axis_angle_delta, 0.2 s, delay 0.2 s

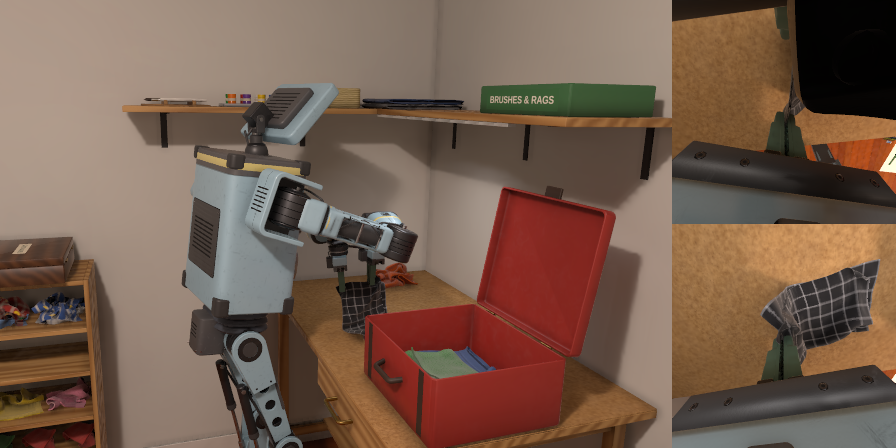R 416 -44 156, -1 0 -100, -16 -99 0, 3. L 321 -8 135, 8 -8 -99, -49 -87 3, 2. Base. Camera -676 -1650 767, 50 84 -21, 86 -50 2

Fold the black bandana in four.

right position: 0.3 -0.8 0.0; rotation: -0.27 -0.69 0.67 0.7; gripper: 0.4
left position: -0.7 -1.8 0.5; rotation: 0.14 0.26 0.96 15.4; gripper: 0.0
base: 0.0 0.0 0.0
